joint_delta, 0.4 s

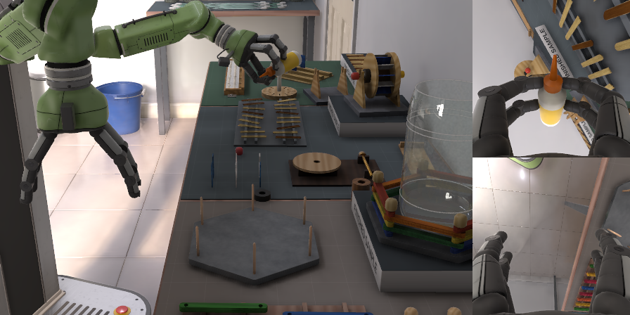R joints 30 -10 77 43 124 142 68, 462 -417 129, 0 0 -100, 89 45 0, 126, tips 18 -74 147, 18 74 147, -18 74 147, -18 -74 147. L joints 37 -29 31 100 61 -62 -56, 523 351 113, 90 -2 -43, -39 41 -83, 17, tips 19 18 130, 18 -15 129, -18 -23 129, -18 25 129. Torso joints 721. Base. Camera 951 -1079 503, -33 86 -39, 93 35 -1

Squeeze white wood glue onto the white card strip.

L353521529436465572778485t500496499i500509495m501510496r500487494 B500500500
